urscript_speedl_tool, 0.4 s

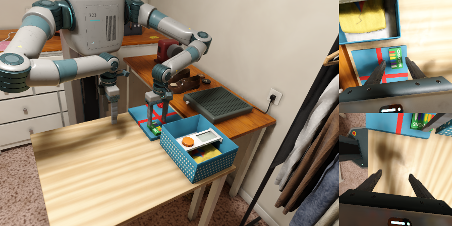R -203 644 891, 0 100 0, 53 0 -85, 98. L 17 685 936, 0 100 0, -82 0 -57, 71. Base. Camera 765, 7 56 83, 99 -12 0

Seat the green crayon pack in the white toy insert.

speedl(in_tool([0.000, 0.000, 0.000, 0.00, 0.00, 0.00]), a=5) # right
rq_move(59) # right
speedl(in_tool([0.001, 0.000, 0.014, 0.00, 0.00, 0.00]), a=5) # left
rq_move(113) # left
set_base([0.000, 0.000, 0.000])
